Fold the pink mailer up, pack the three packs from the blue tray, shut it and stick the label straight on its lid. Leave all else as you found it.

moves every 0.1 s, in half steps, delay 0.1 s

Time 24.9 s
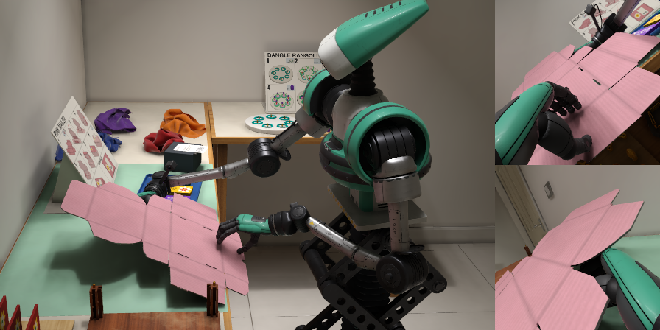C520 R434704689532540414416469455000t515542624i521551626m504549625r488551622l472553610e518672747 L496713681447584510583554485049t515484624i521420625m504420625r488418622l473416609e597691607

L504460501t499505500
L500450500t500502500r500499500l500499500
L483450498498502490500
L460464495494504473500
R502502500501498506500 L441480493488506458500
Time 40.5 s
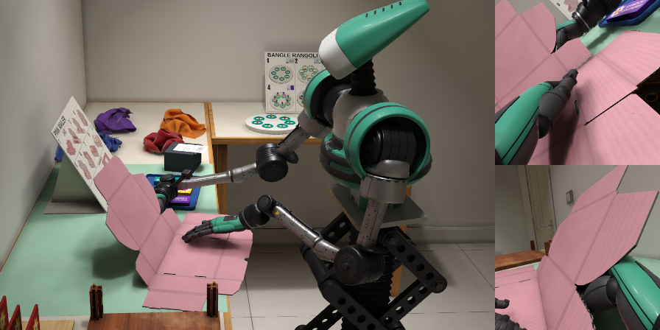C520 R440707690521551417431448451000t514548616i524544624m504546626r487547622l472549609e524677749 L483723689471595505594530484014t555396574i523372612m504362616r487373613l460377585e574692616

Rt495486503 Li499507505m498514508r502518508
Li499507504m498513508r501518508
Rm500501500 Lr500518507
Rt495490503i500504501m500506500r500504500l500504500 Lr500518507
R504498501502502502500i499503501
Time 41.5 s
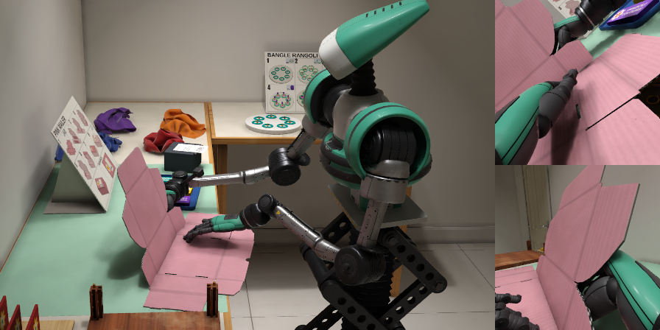C520 R446704692514553417431444453000t511539619i524548625m504549625r487551622l472553609e535683754 L483722689469595505593532483009t555396574i521378616m502367620r486379616l460377585e574692616

R544486494504476526500t505521491i499489494m501491495
R528492496502484516500t507515494i501488495m499487495r500496500l500496500
Rt507512495i501490495m498487495
Rt508517493i501487494m500486494
Rt509522489i500485492m503486493
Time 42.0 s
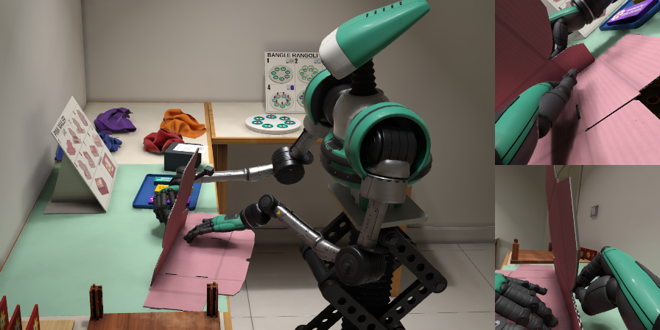C520 R455701691518558420450435442000t509545619i519542623m502550627r487548622l472549609e537682757 L483722689468595505593532483009t555396574i521378616m502368620r486380616l460377585e574692616

R500502500t510527485i499483490m504485491
R516502498503502505500t510528484i498483490m504484491
R536504494509504514500t509527484i499485491
R551508490521506522500t507520490i500489494m503485492
R555512487532504523500t505512494i501493496m502487493
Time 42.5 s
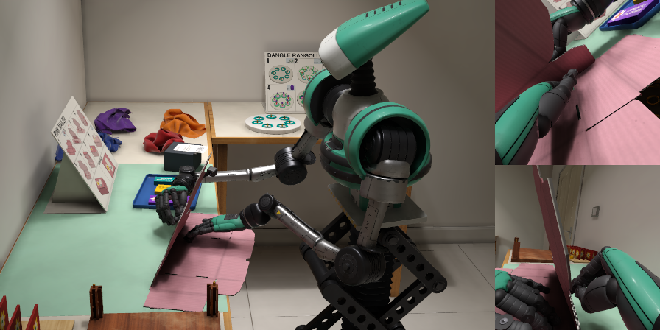C520 R458701691514560421452435442000t510548619i520540622m503552628r487547622l472549609e541683759 L483722689468595505593532483009t555396574i521378616m502368620r486380616l460377585e574692616

R539510489529502518500t504505498i502498499m500489494
Rt504497501i504502501m498492496
R484500504490498492500t503491503i504505502m498494497
R457496510466496475500
R433496513461504466500
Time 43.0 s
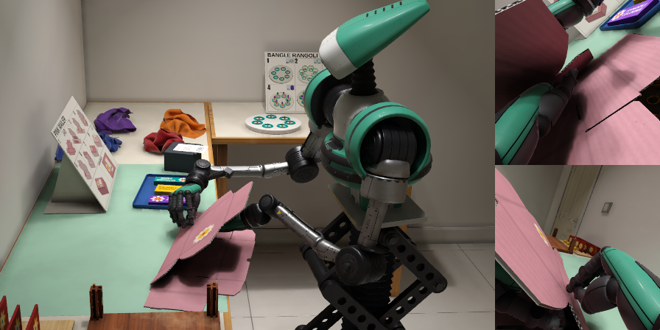C520 R464703690505572430458438433000t511545620i523542623m504551628r487547622l472549609e548684764 L484722689468595505593532483008t555396574i521378616m502368620r486381617l460377586e574692616

R423502514475514461500
R425516511487524462500
R430526510492532465500
R450524507495526477500t502502500i499501500m500500498r500504500l500504500
Rt502503500i499500500
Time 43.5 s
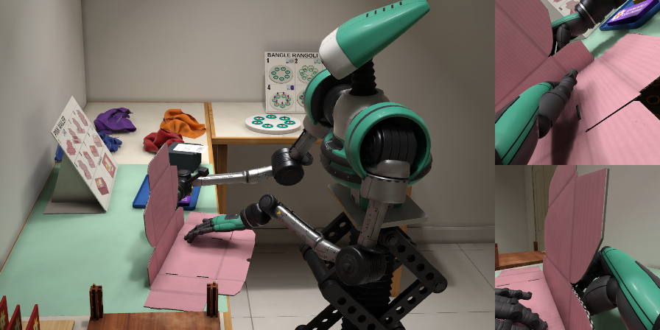C520 R446705692513552416429446456000t512541621i523546624m504549626r487547622l472549609e536683754 L484722689468595505593532483008t555396574i521378616m502368620r486381617l460377585e574692616

R492502502500506498500t503504500i499499500m500499498
Rt503504500i499497500
Rt503504499i498496499m501496498
Rt503505499i498495498
Rt503500500i499498499m501497498
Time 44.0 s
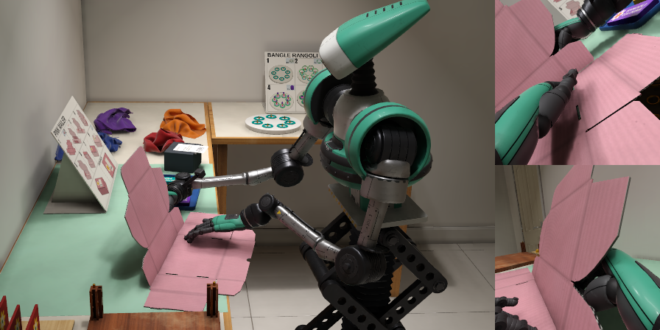C520 R445705692511551415426447459000t512544621i522547625m504551626r487551622l472553609e537683754 L484722689468595505593532483008t555396574i521378616m502368620r486381617l460377585e574692616

R496502499t502495502i500501500m500499499
hold
hold
hold
R489498540 L505516497i503485488m503478481r497479486
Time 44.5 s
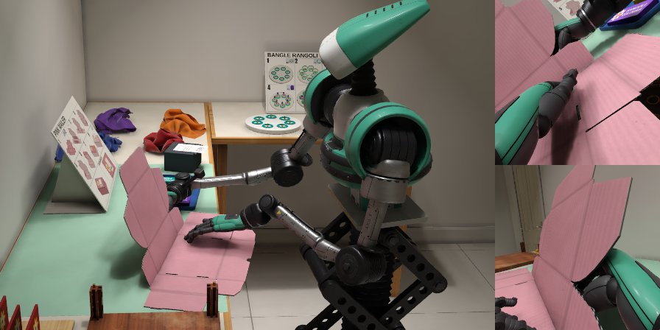C520 R444705692511551415426447459000t513540622i522549625m504550625r487551622l472553609e536683754 L484722689468595505593532483008t555396574i521378616m502368620r486381617l460377585e574692616

R483496578 L507500494i506475477m504478481r495469474
R487494606 L505466495i507477476m504479481r494471472
R504494606e498478546 L507430494501500496500i503491490m501493492r498490488e489498496
R516492605t502507498i499496499m500497499 L522426479506498507500m499499499r500502502e510498473
R525488601504500501500t504522490i498487494m501493496 L531440458510496518500i499502503m499502502r501504506
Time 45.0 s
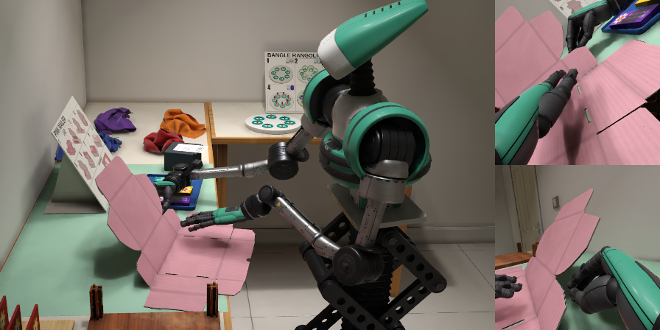C520 R442704715510551415426447459000t513540623i522549625m504550625r487551622l472553609e535678763 L486712687471595506594530484031t555396574i528355595m505345600r481352593l460377585e574692614

R546480584520498508500t504519492i499489495m501494497 L538462440514494525500r501503504
R568472562536496514500t502509497i499494498m500497499 L540476431516494527500
R589466537550494519500t501498501i498500501m500499500 L542484431516494527500
R600466516554494522500t500495502i498502501m499500500 L544484430515494527500
R606478498555494524500t501496500m500500499 L544486430515494527500e579460422
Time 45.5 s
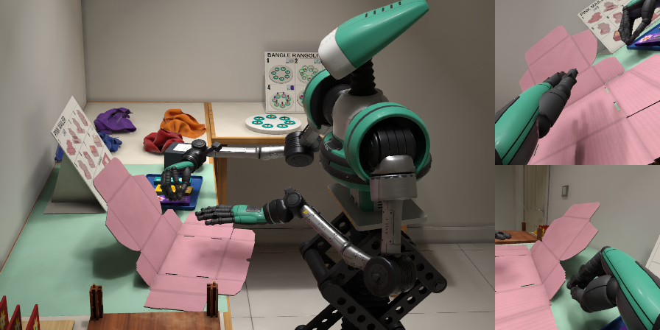C520 R456699731505573432433451444000t513542622i522548625m504550625r487551622l472553609e548675777 L495705674451586514586550493030t555396574i527356596m505347602r482355597l460377585e589690600

R609490485555494524500t501498500 L544488430515496527500
R610500477554492522500 L543490429515496527500
R603506474552492521500t501507498i499495498m500498499 L542490435514496525500
R566506483532494515500t503522490i498487494m501493497 L530494460510498516500
R527502492512498506500t504527487i498484492m501492496 L513498487504500507500
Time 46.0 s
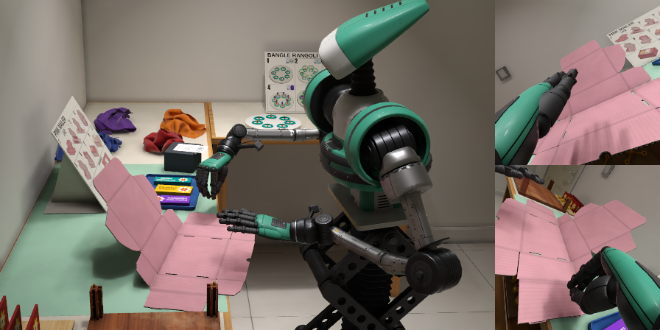C520 R482698730488595471446469422000t513541622i522548625m504549624r487551622l472553609e575664791 L506701658432571521573569503030t555396574i527356596m505347602r482355597l460377585e608678583

Rt503517493i497491496m501495498
Rt501505498i498498499m500496498 L498504500
R498502500t502496501i501502501m500498499
Rt500492502i500504502m499499500 Lt504502501i499502502
Lt519519512i498510511m500506507r500502503
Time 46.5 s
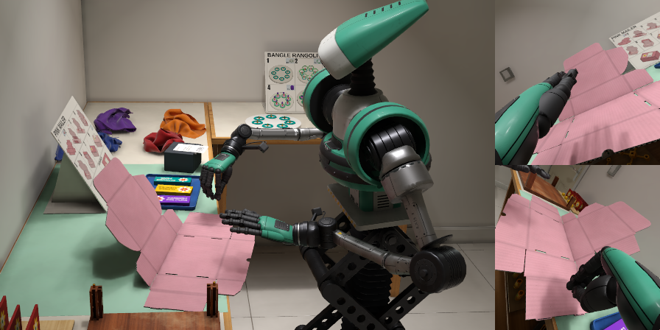C520 R483699730487595472446470421000t513545621i523547625m504550625r487551622l472553609e579663791 L506701657431570521572570503030t555396574i527356597m505347602r482355597l460377585e610676582

Lt522548530i496523520m499517515r502511511l502503504
Lt500576544i495531523m499534520r503519516l505506507
Lt456590539i496523514m499537516r504527518l508512512
Lt442570521i498517508m500525508r503521511l508513511
Ri500501500 Lt459540504m500514502r502517508
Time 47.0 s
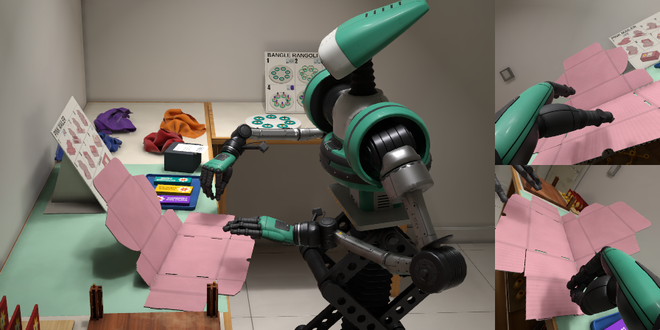C520 R483699730487595472446470421000t512539622i523548625m503550626r487551622l472553609e579663791 L506701657431570521572570503082t549484624i521390622m504385624r486379616l467386595e610676582

Rt501500500 Lt482519497r501511504l503504503
Lt492508498l502501501
L502512502t494494500i500503500m500507500r500508501l502507505
Rm501500499 L505536503500498500500t496486501i500508500m500512500r500512500l502511507
Ri500502501 L503554503t498485500i500508499m500513500r500512500l501511506
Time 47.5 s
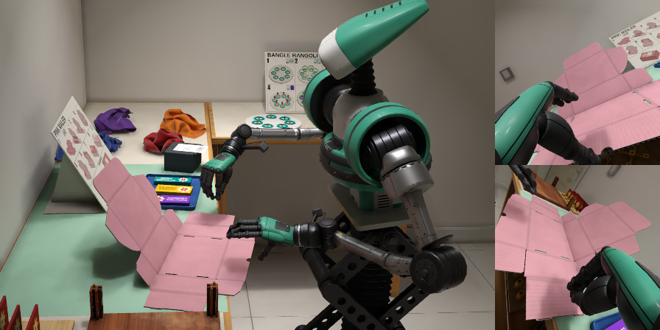C520 R483699730487595472446470421000t512539622i522546624m503550626r487551622l472553609e578663791 L506702657431570521572570503093t516507624i521402627m504397625r487396622l471396602e611676582

L495560505t499488500m500513500r500512500l501507504
L481550506t499495500i500507499m500512500r500512500l500508503
Rm500499500 L467536508t500494500i500505500m500505500r500505500l500510503
Rt503516495i499492497m500495498 L459522507i500506500m500505500r500505500l500505501e471520515
Rt505530485i498483492m500491495 L463514507i500501500m500501500r500503500l500502500
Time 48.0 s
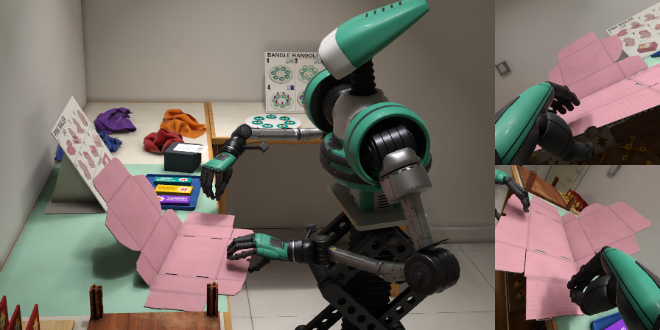C520 R483699730487595472446470421000t513539622i522548625m504550625r487551622l472553609e578663791 L502715659431569521571570504063t515492624i521413625m504414625r487413622l473415610e609680587

Rt506533481i498481490m501490494 L468512505t501488499i500506500m500504500l499498499
Rt505523488i499487494m501492496 L472512504t500498500i500502500m500501500l499498499
Rt504513494i502492497m501494497 L479510505t500502500
Rt504504498i504497499m498495498 L490506509l499496498
Rt503496501i504502501m500498499 L498504509l499496498
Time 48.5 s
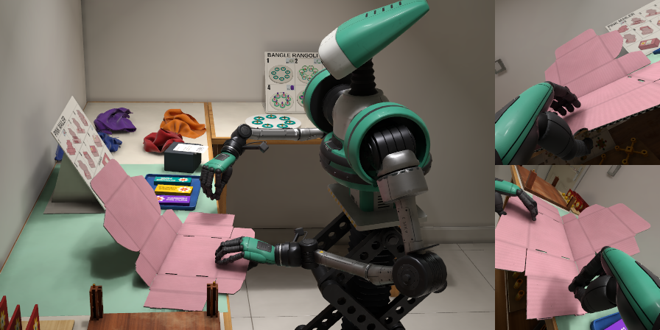C520 R483699730487595472446470421000t511546620i521545624m504552626r487551622l472553609e578663791 L495718660431570521572570504056t515488624i521417625m504417625r487416622l473418611e603684590

Rt501492502i500505502m500499500 L500502510
Rt501494501 L500502510
L500502508
Rt501505498i500497499m500497498 L499504506
Rt503521491i499488495m501493496 L498512502
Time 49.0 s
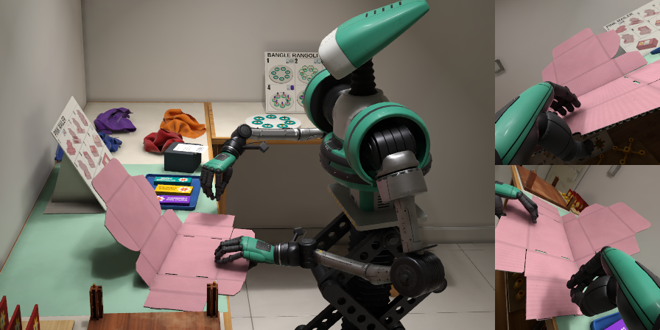C520 R483699730487595472446470421000t513540621i523548625m504550626r487551622l472553609e578663791 L495719662431570521572570503058t515489624i521417625m504417625r487416622l473417611e602685592

Rt506534482i497481490m501489494 L500514500
Rt505529484i496485492m501490494 L500508500
Rt503518491i496492496m501492496
Rt503507496i502494498m503495497 Lm500503500
Rt503500499i505499499m503496498
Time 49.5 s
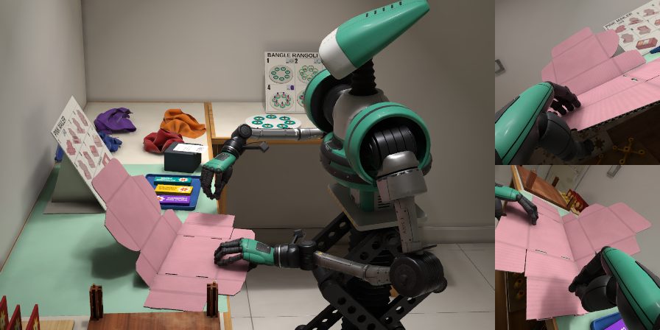C520 R483699730487595472446470421000t510550618i518544623m501553626r487551622l472553609e578663791 L495720662431569521571570503059t515489624i521417625m504415625r487415621l473417611e602685593

Rt501492502i504503501m502496498 Lt500497500i500503500m500500501r500501500l499494498
Rt498488502i500507502m501498499 L498500498500502492500t500494500i500505500r501500500l499497498
L495496497499502486500r501500500l499497498
Ri501505502 L493492497498502482500t500495500i501500500r500501500l499498499
Ri500501501 L496492499500504482500t500494500i500504500m500503500l499500498
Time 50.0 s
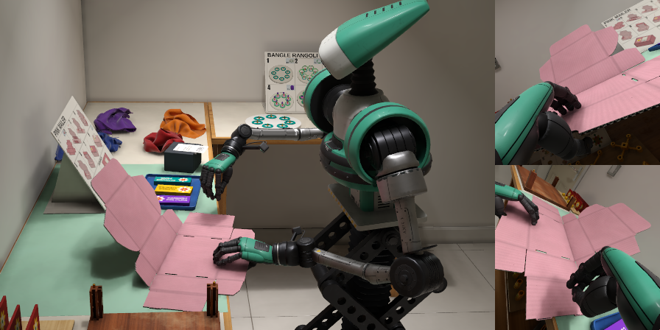C520 R483699730487595472446470421000t512540620i524549625m504551625r487551622l472553609e579663791 L494719662435573521575566503053t515485624i521420625m504413626r488415621l473417611e602685593

Rt502513496i498492497m500495498 L496490499504504481500m500503499l499502498
Rt505529487i497483492m501491495 L496488499506504480500t500495500i500505500l500504498
Rt506535481i496480489m501489493 L493488497505504478500t500496499m500504499l500503499
Rt504524487i500486493m501491495 L493488497507506476500t500495500i500503500m500504500r500501500l500503500
Rt505515493i504491497m500492496 L491488498508508473500m500505500r500502500
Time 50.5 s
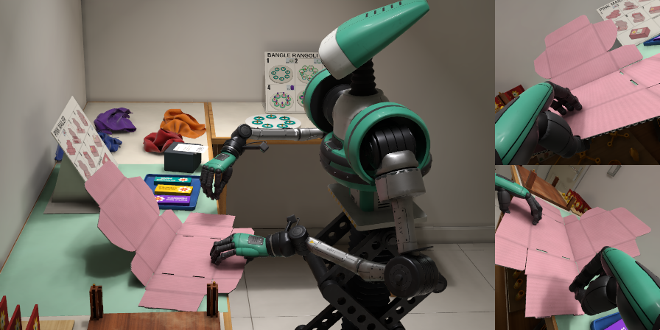C520 R483699730487595472446470421000t509547618i518545623m504552626r487551622l472553609e578663791 L493717662448582526585553502045t516479624i521424625m504415625r488415621l473421609e598684589

Rt504506496i504497499m500494497 L491488498508508472500t500496500i500502500r500501500
Rt503498500i503501501m499496499 L491488498509510469500
Rt501490502i500509503m500498499 L493490497509510467500t500495499i500502500
L491490498509510467500t500492498i500503499m500507499r500502500l500502500
L489488498509510467500t500491498i500504499r500502500
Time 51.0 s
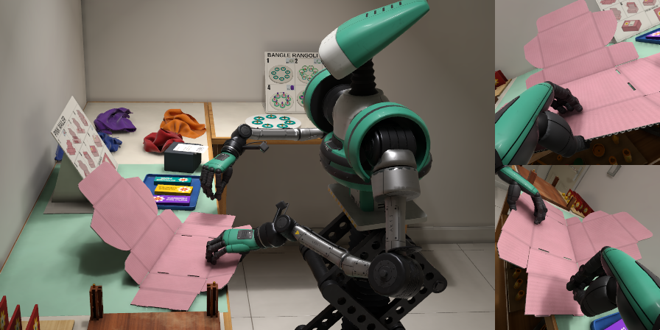C520 R483699730487595472446470421000t512542619i523547624m504551626r487551622l472553609e579663791 L492714661470589535595532499042t516478624i521427625m504415625r487412621l472423609e587680580

Rt501504500i499498500m500497499 L489488496507512468500t500491498i500504499m500506499
Rt504522492i498487495m500493497 L489488498505512468500t500491499i500503500m500505500l500501500
Rt506534482i497480490m501490494 L489490498501512469500t500491498i500503499m500504500r500503501l500502500
Rt505529484i496484491 L490490500500512471500t500490498i500504499m500504500l500501500
Rt503517491i496492496m501492496 L488492501498512472500t501489498i500504500m500505500
